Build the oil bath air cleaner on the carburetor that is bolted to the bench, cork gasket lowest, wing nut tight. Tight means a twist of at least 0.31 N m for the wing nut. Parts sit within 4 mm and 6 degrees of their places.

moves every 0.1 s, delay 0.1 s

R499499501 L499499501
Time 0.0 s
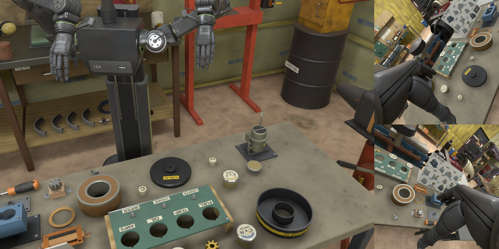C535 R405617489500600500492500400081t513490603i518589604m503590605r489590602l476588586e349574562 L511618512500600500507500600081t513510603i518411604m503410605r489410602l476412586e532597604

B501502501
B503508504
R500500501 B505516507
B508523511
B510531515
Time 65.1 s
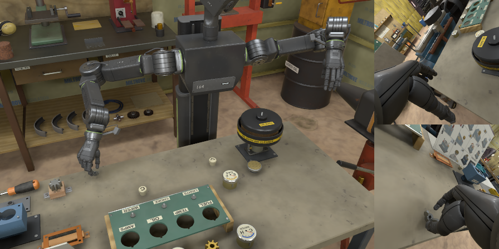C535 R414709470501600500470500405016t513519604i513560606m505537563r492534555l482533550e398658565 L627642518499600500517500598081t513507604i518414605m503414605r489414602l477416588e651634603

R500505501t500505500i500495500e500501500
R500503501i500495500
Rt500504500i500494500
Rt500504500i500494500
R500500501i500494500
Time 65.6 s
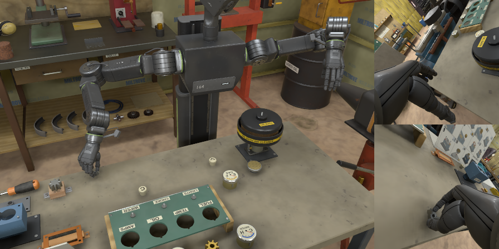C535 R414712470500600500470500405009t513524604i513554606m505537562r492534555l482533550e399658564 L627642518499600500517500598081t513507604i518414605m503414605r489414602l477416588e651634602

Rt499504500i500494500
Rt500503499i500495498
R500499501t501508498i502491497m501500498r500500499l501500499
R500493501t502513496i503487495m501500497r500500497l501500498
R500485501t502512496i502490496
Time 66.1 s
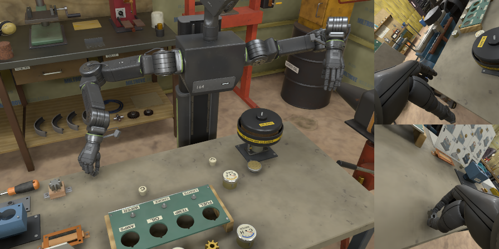C535 R414712470500600500470500405005t513526604i514549605m505537562r492534555l482533549e399658564 L627642518499600500517500598081t513507604i518414605m503414605r489414602l477416588e651634602

R500478501t501507498i500494498m500500497l501500498
R500474501t500504498i499496498m500500497r500500498l500500498
R500475501t501504499r500500498
R500478502m500500497r500500498l500500498e500501502
R500485502r500501498l500501499e501503500
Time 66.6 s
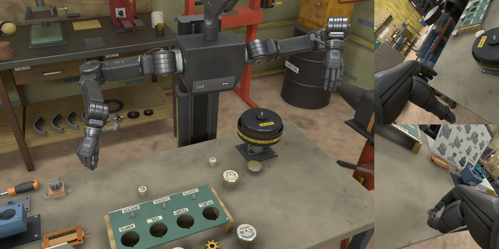C535 R414703470501600499470500405005t513526604i513550605m506537557r492534551l482533546e398658565 L627642518499600500517500598081t513507604i518414605m503414605r489414602l477416588e651634602

hold
R500496501
hold
hold
R512495500500499500500
R525491499500498500500
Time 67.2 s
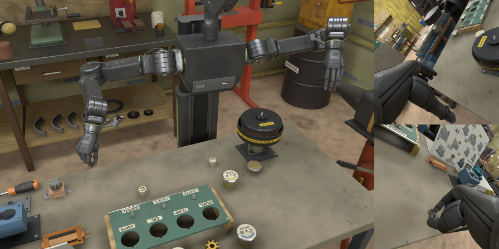C535 R414701470500600500470500405005t513526604i513549605m506537555r492534550l482534545e399658565 L627642518499600500517500598081t513507604i518414605m503414605r489414602l477416588e651634603

R543486498500497500500
R557482498500496500500
R566478497500494500500t501507498i501494498r500501499l500500499
R571477497500494500500t500509498i501493498m500500499l500501499
R572477497500494500500t500510497i501492497m500501498r500501498l500501498
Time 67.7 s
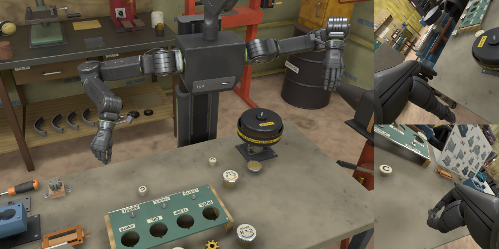C535 R430695469500600500474500403005t513526604i513549605m506537555r492535549l482534545e398654558 L627642518499600500517500598081t513507604i518414605m503414605r489414602l477416588e651634603

R573477498501494500500t501511497i502490497
R573477499501494500500t502511496i502489496
R573476500500493500500t502512496i502488496m500500499
R573477501500493500500e527465443
R572476503500493500500e532458445
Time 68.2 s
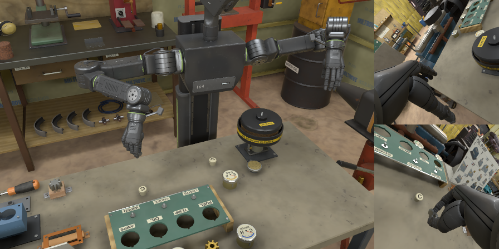C535 R459686467499600500482500402003t513528604i514549605m506538553r492536548l482535543e403644537 L627642518499600500517500598081t513507604i518414605m503414605r489414602l477416588e651634603

R571476506500494500500e539451448
R570475509500494500500e546443454
R570475512500494500500e552436461
R570475515501494500500e559432469
R569475518501494500500e563433478
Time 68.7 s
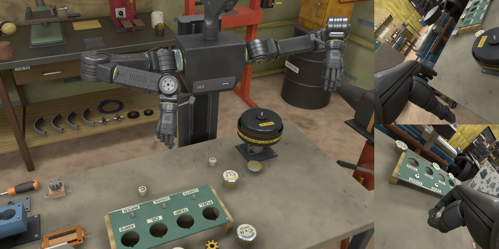C535 R488677469499600500491500400003t513528604i513549605m506538553r492536548l482535543e418625516 L627642518499600500517500598081t513507604i518414605m503414605r489414602l477416588e651634603

R568476520500494500500e566438486
R568476523500494500500e568441494
R567476525500493499500e567451498
R566476529501493499500e566456505
R565476531501493499500e565461510
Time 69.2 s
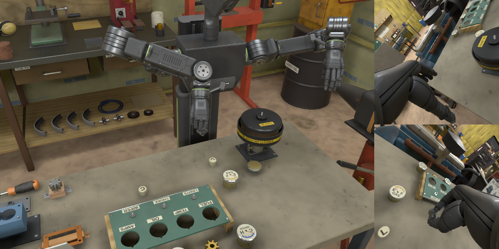C535 R515667476498600500499500400003t513528604i513549605m506538553r492536548l482535543e444600510 L627642518499600500517500598081t513507604i518414605m503414605r489414602l477416588e651634603

R564477533501494500500e562469511
R564477534500494500500e560476512
R564477535500494499500e560476519
R563477536500493499500e558480521
R563478536501493499500e555486520
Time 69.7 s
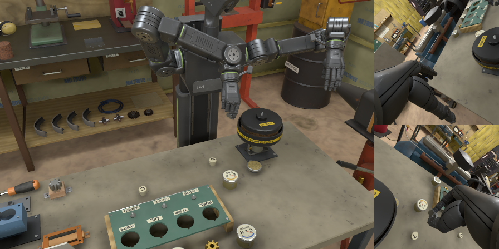C535 R539659487497600501506501400003t513528604i513549605m506538553r492536548l482535543e469587514 L627642518499600500517500598081t513507604i518414605m503414605r489414602l477416588e651634603

R562482536501492499500e553494516
R556496533501492500500
R548512527500493500500
R532524519500494500500
R517529511500495499500e523514492
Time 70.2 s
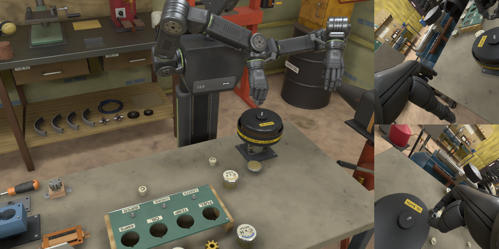C535 R564653500497600501516501401003t513528604i513549605m506538553r492536548l482535543e491584521 L627642518499600500517500598081t513507604i518414605m503414605r489414602l477416588e651634603

R506522505
Rt501508498i501492497r500501499
Rt501504499i501495499
R499501501m500500501r500500501
Rm500499502l501500501
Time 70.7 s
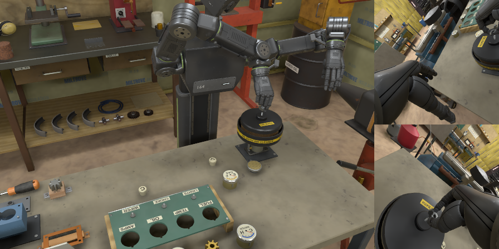C535 R570662504497600501521501402004t513527604i513549605m506538553r492536547l482535543e496587519 L627642518499600500518500598081t513507604i518414605m503414605r489414602l477416588e651634603

hold
hold
hold
R497500501
hold
R497499500
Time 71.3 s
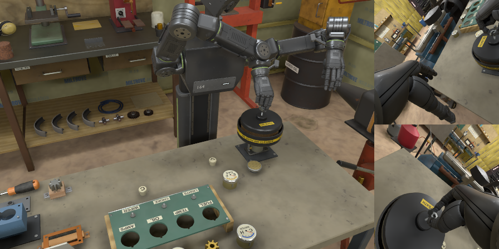C535 R570662504498600501521501402004t513527604i514550606m506537555r492536548l482535544e496587519 L627642518499600500517500598081t513507604i518414605m503414605r489414602l477416588e651634603

hold
R498499500
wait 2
R499500501
R499502502499500500500e502504496
R499503502498500500500e503506493
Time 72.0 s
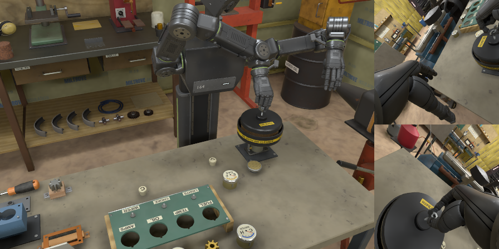C535 R570662504498600501521501402004t513527604i514550606m506537555r492536548l482535544e496587518 L627642518499600500517500598081t513507604i518414605m503414605r489414602l477416588e651634603

R499504502e503508492
R499504501498500500500e503507493
R499505501498500499500
R498505501
R498506501e503506494
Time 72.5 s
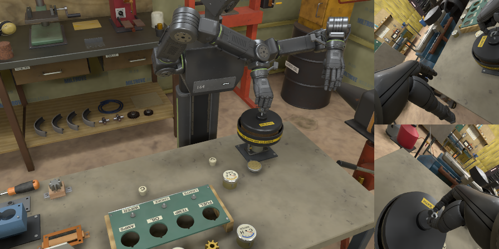C535 R570664504497600498521499402004t513527604i514550606m506537555r492536548l482535544e497589516 L627642518499600500517500598081t513507604i518414605m503414605r489414602l477416588e651634603

R498506501499500500500e503508493
R499507501
R499506501
hold
hold
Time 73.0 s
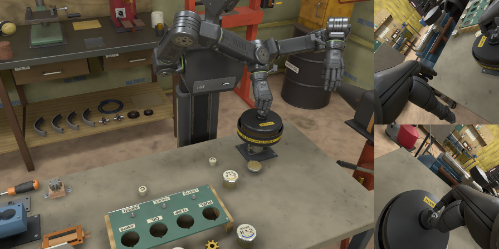C535 R570666504498600497521498402004t513527604i514550606m506537555r492536548l482535544e498592514 L627642518499600500517500598081t513507604i518414605m503414605r489414602l477416588e651634603

hold
R498501500500518499500t501507498i501492497e514509498
R498501500499534499500t500506499i500493498e527505509
R499501501499533499500t500502500i500498500
Rt501500500i500501500
R498500501500510500500t501499500i500502500
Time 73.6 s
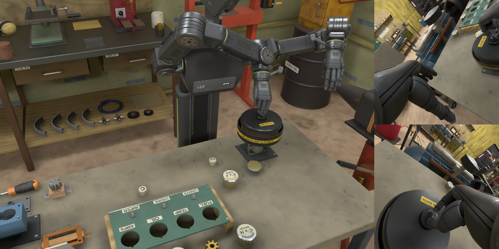C535 R570667504498600497497497400004t512527604i513550606m506537555r492536548l482535544e503593516 L627642518499600500517500598081t513507604i518414605m503414605r489414602l477416588e651634603

R497500501500504500500t501498500i500502500
Rt500497500i500503500
Rt500497500i500503500
Rt500499500
Ri499503500m500500504r500500501l500499501
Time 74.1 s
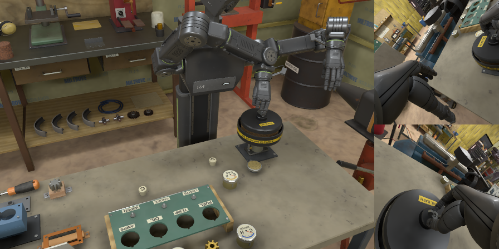C535 R570667504498600497488497401009t513524604i514554606m506537555r492536548l482535544e505593517 L627642518499600500518500598081t513507604i518414605m503414605r489414602l477416588e651634603

Ri499501499m500500505r500497503l501498503
Rt499498500i499502499m500500505r500498504
R497499502497498498500t500492500i500507500m500500504r500499502l500498503
R496500505494496497500t500487500i500512500m499500502r500500502l500500501
R494501508491494495500t500488500i500512500m499500502r500500502l500500502e496497501
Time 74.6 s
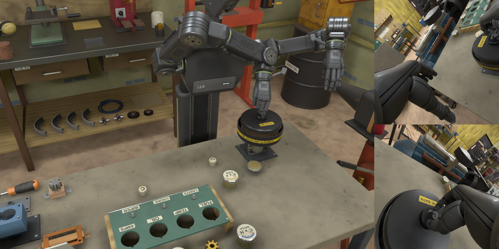C535 R570667504498600497488497401013t513521604i513558605m506537561r492534552l483533547e505593517 L627642518499600500517500598081t513507604i518414605m503414605r489414602l477416588e651634603

R492502511490493495500e496496501
R489503513489493494500m500500501r500500502e496496501
R488503515489493494500l500500501e497494504
R487502518492494496500t500499500r500500502e497494506
R488501520496495497500e498494507
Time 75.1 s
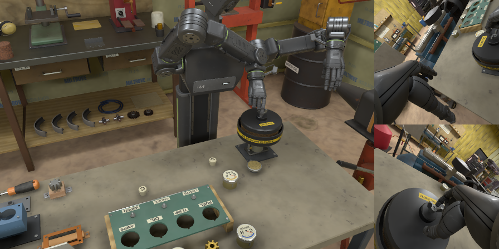C535 R567668507506598483497483401031t513510604i513569605m505537562r492534554l482533549e503591518 L627642518499600500517500598081t513507604i518414605m503414605r489414602l477416588e651634603

R493500522498496499500
R501500522500496500500
R509499519500496500500i500496500
R516499513500496500500i500494500
R520499504500496500500i500492500
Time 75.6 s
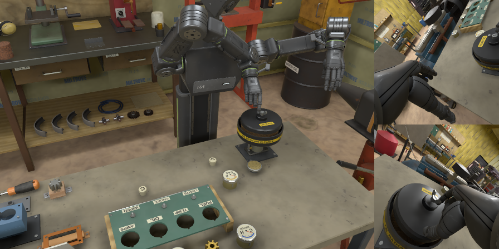C535 R566668514509598480502480402034t513509604i512575605m505537562r492534556l482533550e504589521 L627642517499600500518500598081t513507604i518414605m503414605r489414602l477416588e651634603

R521499496500496500500i502492501
R516500487500496500500i502493501e502512487
R508500480500495500500i502497501e494514480
R497500477500495500500i502500500e486511478
R488500479500496500500i501503500e480509478
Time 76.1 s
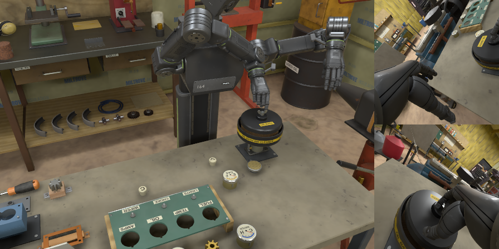C535 R573668513510598480507480402029t513509604i512564605m505536562r492534556l482533550e506592519 L627642518499600500517500598081t513507604i518414605m503414605r489414602l477416588e651634603

R480500485500496500500i501506500e477504483
R476500493500496500500i500508500e477495493
R475500503500496500500i499508500e482485506
R477499512500497500500i499506500e488480515
R484499519500497500500i498504500e496484516
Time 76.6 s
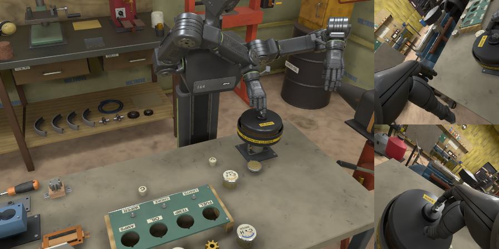C535 R567668508511598481514480403031t513509604i515569606m505537562r492534556l482533550e498592514 L627642518499600500517500598081t513507604i518414605m503414605r489414602l477416588e651634603

R492499522500497500500i498500500e502494508
R502500522500496500500i498497500e508505499
R510500519500496500500i498494500e512509496
R517500512500496500500i499492500
R521499504500496500500i501491500
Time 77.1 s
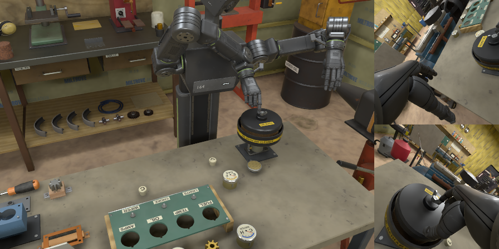C535 R565668514512598481518479404035t513509604i511577605m505537562r492534556l482533550e498590516 L627642517499600500518500598081t513507604i518414605m503414605r489414602l477416588e651634603

R522499494500495500500i503491500e508512491
R517500485500495500500e500513486
R506500479500496500500e491509485
R496500477500496499500i501502501e485500492
R486500481500496499500i501504501e481491500
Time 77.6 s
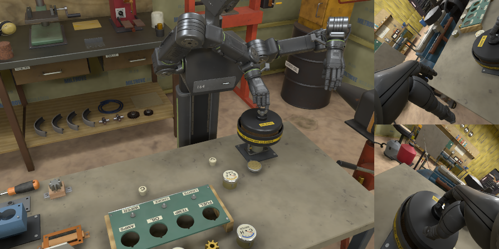C535 R572668512513598482523480405029t513509604i513564605m505537562r492534556l482533550e501594513 L628642518499600500517500598081t513507604i518414605m503414605r489414602l477416588e651634603

R480499486500496500500i500506501e479484507
R476499495500496500500i500506500e479481512
R475499503500496500500i499506500e481483512
R478499512500497500500i498505499
R484499519500497500500
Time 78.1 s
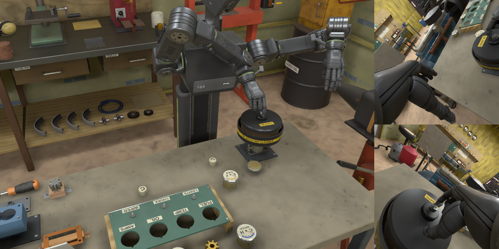C535 R567668507514598483529479406031t513509604i514569606m505537562r492534556l482533550e493589515 L627642518499600500517500598081t513507604i518414605m503414605r489414602l477416588e651634603

R493499522500497500500i498499500
R503500522500496500500i498496500
R512499518500496500500i499493500
R518499512500496500500i500491500
R521499502500496500500i502491501
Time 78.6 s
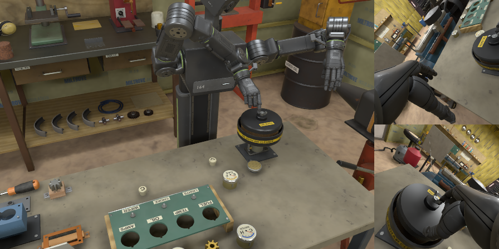C535 R564668514515598483533479408035t513509604i510576604m505537562r492534556l482533550e493586518 L627642517499600500518500598081t513507604i518414605m503414605r489414602l477416588e651634603

R521500493500495500500i502495501
R514500484500495500500e498511486
R505500478500495500500i502500500
R494500477500496500500
R486500480500496500500i501504500
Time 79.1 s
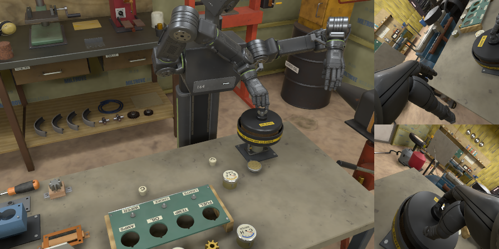C535 R571668512515598484539480410029t513509604i513565605m505536562r492534556l482533550e495589516 L627642518499600500517500598081t513507604i518414605m503414605r489414602l477416588e651634603

R480500487500496500500i500506500
R476500495500496500500i499506500
R475500504500497500500i499506500
R478500512500497500500i498504500
R486499519500497500500i498500500
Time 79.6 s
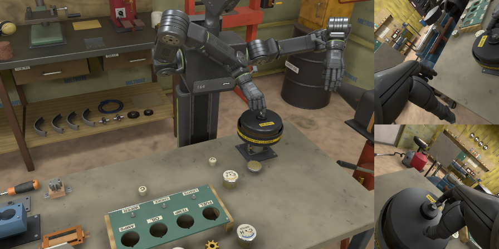C535 R565668507516598485544480412033t513509604i514572605m505537562r492534556l482533550e486590512 L627642518499600500517500598081t513507604i518414605m503414605r489414602l477416588e651634603

R495499523500496500500i498497500
R505499522500496500500i498494500
R512499518500496500500i499493500
R518499510500496500500i501492500
R522499502500495499500i503492500
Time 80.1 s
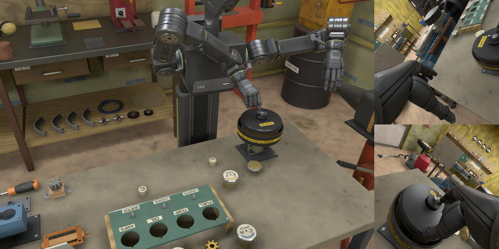C535 R563668514517598486547479414034t513509604i510575605m505537562r492534556l482533550e487589513 L627642517499600500518500598081t513507604i518414605m503414605r489414602l477416588e651634603

R520500491500495500500e507505496
R513500483500496500500e499505494
R504500478501496500500i502501500e490506491
R494500477501496499500i501503501e483506490
R486500481500496500500i501505501e477504490
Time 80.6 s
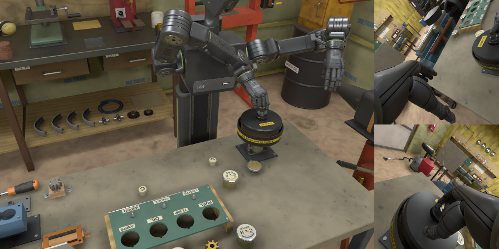C535 R569668511518598487552480417029t513509604i513564605m505537562r492534556l482533550e489590512 L627642518499600500517500598081t513507604i518414605m503414605r489414602l477416588e651634603

R479500487500496500500i500506501e474503492
R476500496500496500500i499506500e474501495
R475500504500496500500i499505500e477499498
R481500513500497500500i498502499e487497501
R489500518500497500500e496497503
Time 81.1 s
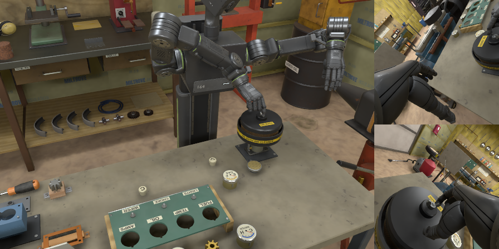C535 R563668506519598489557480421033t513509604i515573606m505537562r492534556l482533550e479591509 L627642518499600500517500598081t513507604i518414605m503414605r489414602l477416588e651634603

R495499516i498496500e501497503
Ri498493500
R498499507500499500500i499491500
Ri501489501
Ri502488501
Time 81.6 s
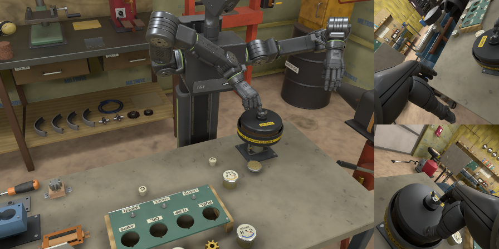C535 R561668510519598489559480422035t513509604i510577604m505537562r492534556l482533550e478591510 L627642517499600500518500598081t513507604i518414605m503414605r489414602l477416588e651634603

Ri503487501
Ri503486500
R498499503i503485500
Ri503485500
Ri502485500
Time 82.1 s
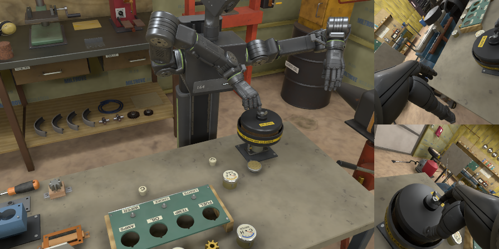C535 R561668510519598489559480422034t513509604i511574605m505537562r492534556l482533550e478591510 L627642517499600500517500598081t513507604i518414605m503414605r489414602l477416588e651634603

Ri502484499
hold
Ri503485499
Ri503486499
hold
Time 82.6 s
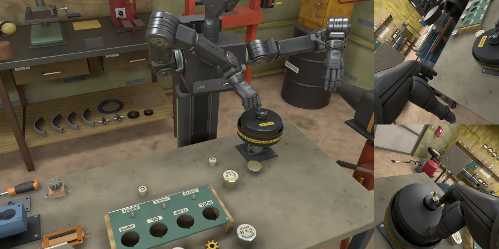C535 R561668510519598489559480422032t513509604i512570605m505537562r492534556l482533550e478590510 L627642517499600500517500598081t513507604i518414605m503414605r489414602l477416588e651634603

hold
hold
R499499506
R500499508
R501499508
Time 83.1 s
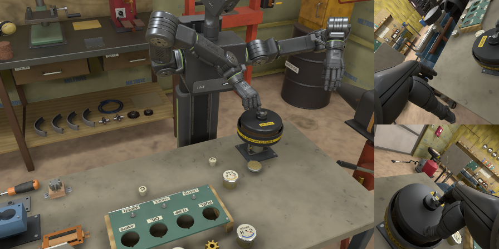C535 R561668510519598489559480422031t513509604i512569605m505537562r492534556l482533550e478590510 L627642517499600500517500598081t513507604i518414605m503414605r489414602l477416588e651634603

R501497507
R499489504i503488500
R498482499500498501500t500503500i502490500
R505480493502495505500t500508500i501493500
R515483487504491510500t500511500i500494500
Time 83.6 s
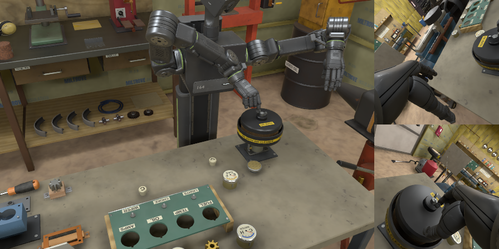C535 R561666511518598490559481422029t513509604i513565606m505537562r492534556l482533550e478589511 L627642517499600500518500598081t513507604i518414605m503414605r489414602l477416588e651634603

R524488481506488514500t500503500i500497500r500500499
R528491479507483515500t501507499i501492499m500500498r500500498l500501499
R521494484505469512500t501511498i502487497m500500497r500500497l500500498e501519482
R511495492502452507500t500501500i500502500m500500501r500500501l500500501e485532471
R502497497500440502500t499499501m500500502
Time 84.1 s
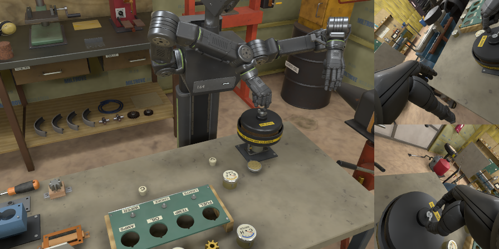C535 R569662505502600499575498434010t513521604i514552604m505537561r492534554l482533549e479591509 L628642518499600500517500598081t513507604i518414605m503414605r489414602l477416588e651634603

R499497498499438499500t499496501
R498499498499453498500
Ri499501500
hold
R499499502
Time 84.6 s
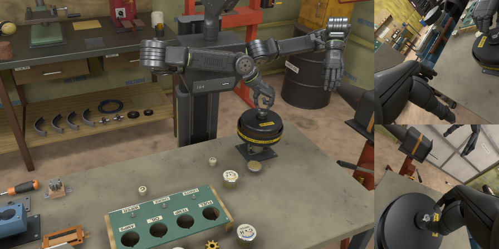C535 R569661504500600500600500496015t513520604i513559605m505537563r492534556l482533550e472608497 L627642517499600500518500598081t513507604i518414605m503414605r489414602l477416588e651634603

hold
hold
R498506500
R499512500t500503500i500498500
R499515501t500505500i500496500
